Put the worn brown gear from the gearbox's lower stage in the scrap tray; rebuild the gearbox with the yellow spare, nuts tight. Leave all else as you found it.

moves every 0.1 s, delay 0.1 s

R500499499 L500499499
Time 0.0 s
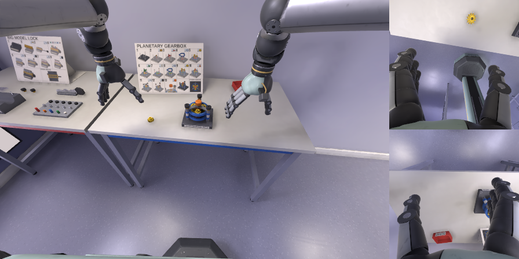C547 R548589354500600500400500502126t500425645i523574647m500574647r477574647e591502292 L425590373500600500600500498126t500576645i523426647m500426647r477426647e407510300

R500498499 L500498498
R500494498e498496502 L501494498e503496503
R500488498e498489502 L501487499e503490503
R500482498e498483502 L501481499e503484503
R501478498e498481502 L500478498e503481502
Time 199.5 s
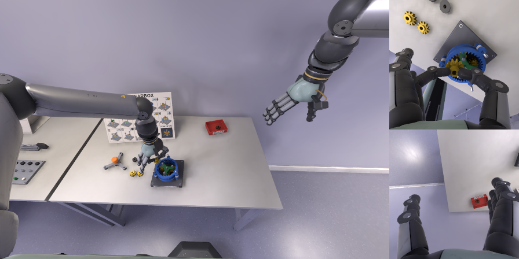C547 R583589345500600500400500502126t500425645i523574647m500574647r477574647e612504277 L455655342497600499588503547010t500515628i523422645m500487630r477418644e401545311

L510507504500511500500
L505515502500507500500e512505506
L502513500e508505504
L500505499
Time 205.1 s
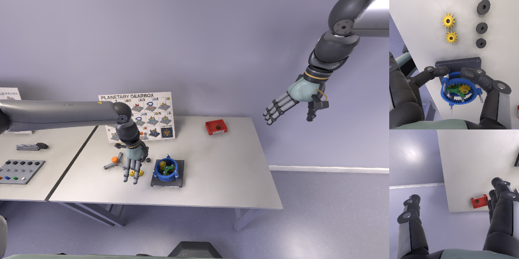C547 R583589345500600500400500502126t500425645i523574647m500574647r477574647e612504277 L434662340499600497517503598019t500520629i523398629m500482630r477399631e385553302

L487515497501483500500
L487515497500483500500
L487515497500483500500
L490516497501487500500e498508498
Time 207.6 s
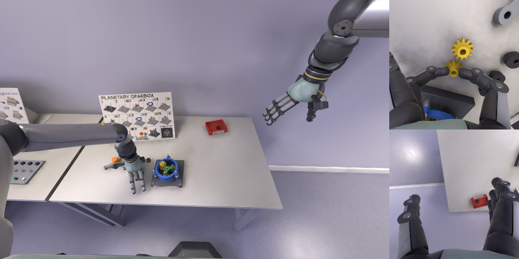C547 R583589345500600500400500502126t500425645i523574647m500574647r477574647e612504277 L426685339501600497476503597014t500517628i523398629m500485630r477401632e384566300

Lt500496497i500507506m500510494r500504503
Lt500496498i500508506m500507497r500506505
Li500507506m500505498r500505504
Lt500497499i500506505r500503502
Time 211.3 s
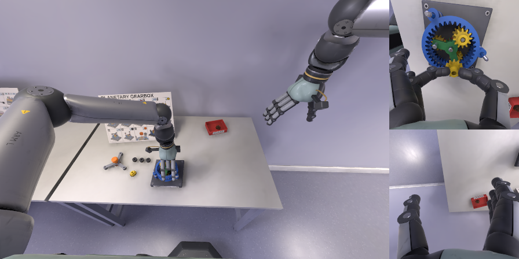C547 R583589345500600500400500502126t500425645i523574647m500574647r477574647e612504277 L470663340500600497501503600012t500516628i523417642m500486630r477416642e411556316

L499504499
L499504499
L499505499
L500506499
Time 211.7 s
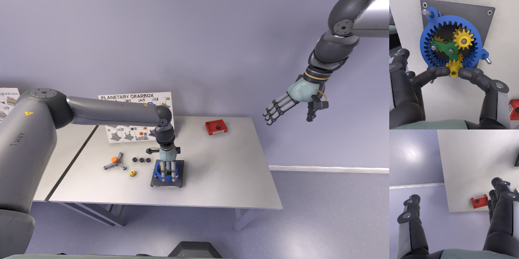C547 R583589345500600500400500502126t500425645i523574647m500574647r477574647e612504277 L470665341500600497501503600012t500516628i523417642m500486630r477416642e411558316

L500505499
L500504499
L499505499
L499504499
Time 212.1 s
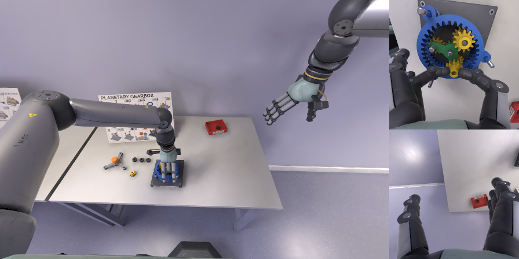C547 R583589345500600500400500502126t500425645i523574647m500574647r477574647e612504277 L470668341500600497501503600012t500516628i523417642m500486630r477416642e411559316

L499502499
hold
hold
Lt500498499i500499500m500504498r500499500
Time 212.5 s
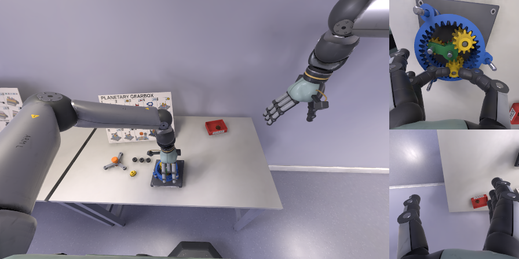C547 R583589345500600500400500502126t500425645i523574647m500574647r477574647e612504277 L470668341500600497501503600012t500516628i523417642m500486630r477416642e412560316

Lt500499499m500502499
Lt500501500i500501500m500500501r500501500
Li500501500m500499500r500501500
Lt500501500
Lt500501500m500499500
Lt500502500m500498500
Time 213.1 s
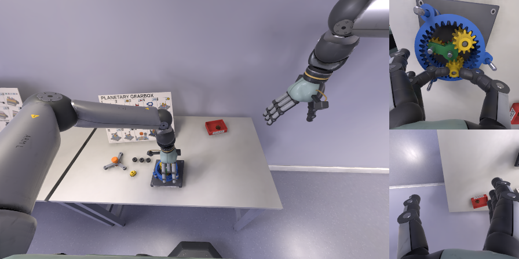C547 R583589345500600500400500502126t500425645i523574647m500574647r477574647e612504277 L470668341500600497501503600016t500518628i523417642m500484631r477416642e412560316

Lt500503500m500497500
hold
Lt500501500
hold
L500491499i500494497r500494497
L499479499i500493496r500493496
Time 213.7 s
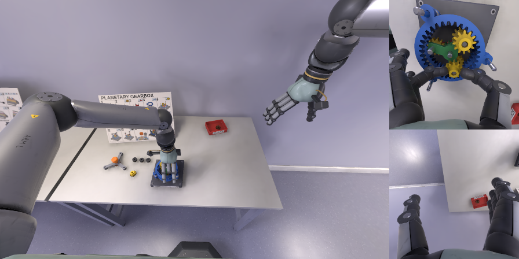C547 R583589345500600500400500502126t500425645i523574647m500574647r477574647e612504277 L470668341500600497501503600020t500520628i523417642m500482631r477416642e411559316

L496472499i500490494r500489493
L490472498i500490494r500489492
L479479498500499500500i500491494r500490493e482484493
L468490498i500492494r500492494
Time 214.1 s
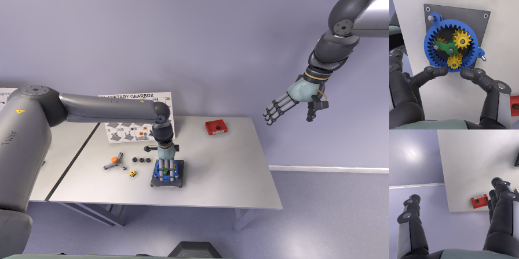C547 R583589345500600500400500502126t500425645i523574647m500574647r477574647e612504277 L467657340500600498501502600020t500519628i523405635m500482631r477405635e405552314

L456497498500499500500i500494495r500495496
L449500498500499500500
L446504498500498500500
L446509497r500499499
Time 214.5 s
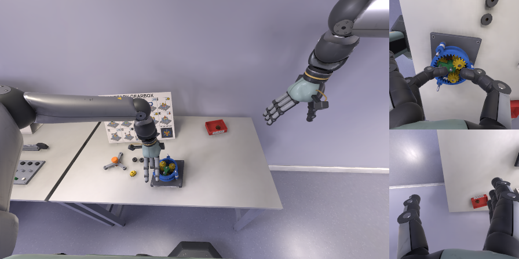C547 R583589345500600500400500502126t500425645i523574647m500574647r477574647e612504277 L448656340500600498499502600020t500519628i523398630m500482631r477398630e390551305

L448516497500499500500e475504480
L451523498500498500500e478508482
L457526498e483511486
L463525498500499501500
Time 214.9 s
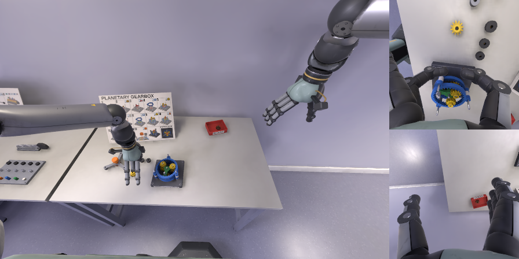C547 R583589345500600500400500502126t500425645i523574647m500574647r477574647e612504277 L426665340501600497496503600020t500519628i523398630m500482631r477398629e380555297

L474522499
L485521498
L494514499
L499505499
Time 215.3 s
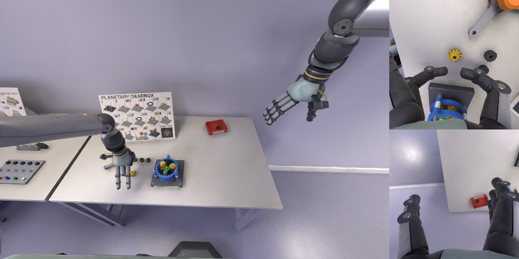C547 R583589346500600500400500502126t500425645i523574647m500574647r477574647e612504277 L417674339500600497496503600020t500519628i523398630m500482631r477398629e378559295

hold
hold
hold
hold
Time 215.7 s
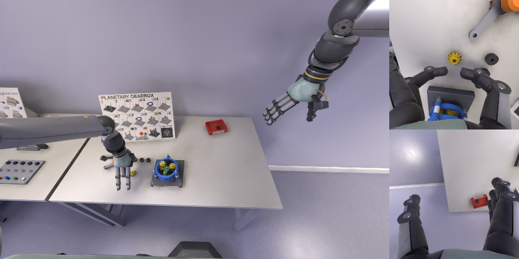C547 R583589345500600500400500502126t500425645i523574647m500574647r477574647e612504277 L417675340500600497496503600020t500519628i523398630m500482631r477398629e378559295

hold
L501499499
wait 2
L500510499500502500500
L499522498500503500500
L499525498500502500500
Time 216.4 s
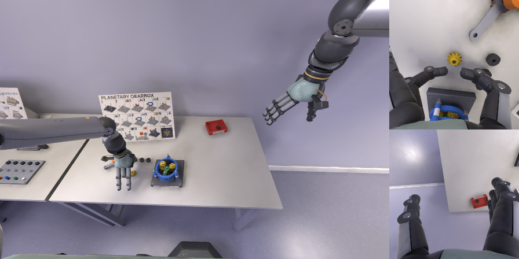C547 R583589346500600500400500502126t500425645i523574647m500574647r477574647e612504277 L416680339500600497498503600020t500519628i523398630m500482631r477398629e380561296

L500520499
L500511499
L500503499
Lt500500501
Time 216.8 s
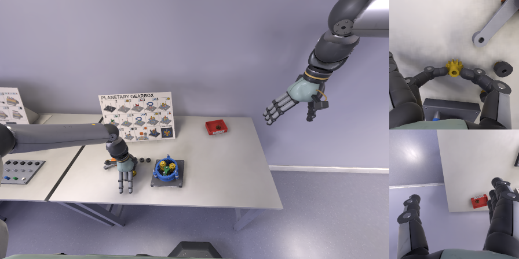C547 R583589345500600500400500502126t500425645i523574647m500574647r477574647e612504277 L416685339500600497499503600019t500519628i523398630m500482630r477398629e381564297

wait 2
Lm500501500
Lt500496500m500504500
Lm500505500
Lt500499500m500502500
Lt500499499i500501500m500504498r500501501
Lt500497498i500504504m500508496r500506505
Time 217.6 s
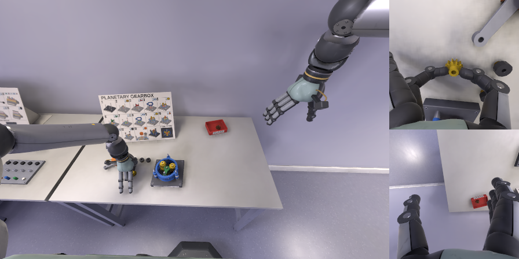C547 R583589346500600500400500502126t500425645i523574647m500574647r477574647e612504277 L416685339500600497499503600017t500518629i523398630m500483631r477398629e381564297

Lt500494497i500506505m500511494
Li500506505r500506505
Lt500494497i500506505r500506505
Lt500495498i500506505m500507497r500506505
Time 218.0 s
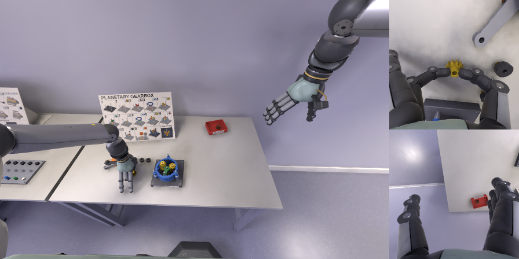C547 R583589345500600500400500502126t500425645i523574647m500574647r477574647e612504277 L416686339500600497499503600011t500516628i523405635m500487629r477405636e381565297

Lt500495498i500507505r500507505
Lm500508497r500506504
Lt500495498r500503502
Lt500494498i500504502m500509496r500504502
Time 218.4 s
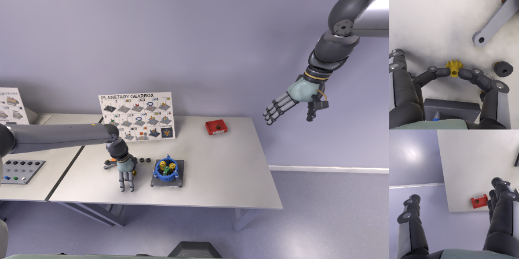C547 R583589345500600500400500502126t500425645i523574647m500574647r477574647e612504277 L416685339500600497499503600011t500516628i523411640m500487629r477411640e381565297

L500491499i500504502r500504502
L500480499i500504502
L504468499500501500500i500505502r500504502
L510460497i500505502r500505502e497479499
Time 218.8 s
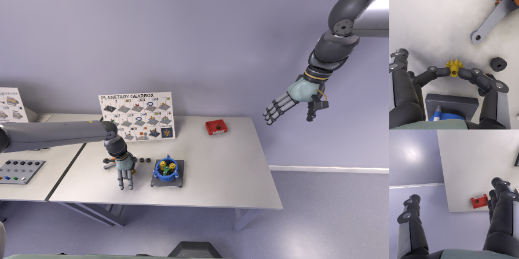C547 R583589345500600500400500502126t500425645i523574647m500574647r477574647e612504277 L418675339500600497500503600011t500515628i523417643m500487630r477416642e379561295

L521459495500502500500i500505502e501479503
L531464493500504500500i500504502r500504502e506482507
L538469493500505500500r500503501
L542473493499505500500
